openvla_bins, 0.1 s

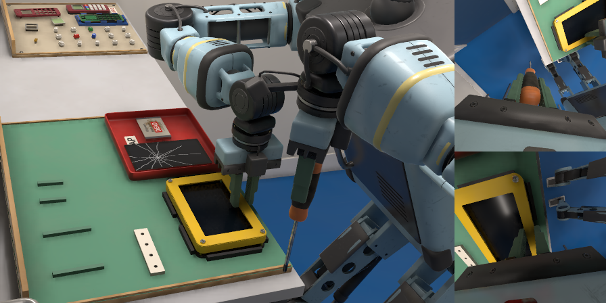R 27 86 1142, -11 85 52, 92 -11 37, 18. L 103 46 841, -12 84 52, 33 -46 82, 29. Base. Camera 708, 13 -85 -52

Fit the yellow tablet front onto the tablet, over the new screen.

128 128 127 128 128 128 1 128 128 128 128 128 128 0 128 128 128
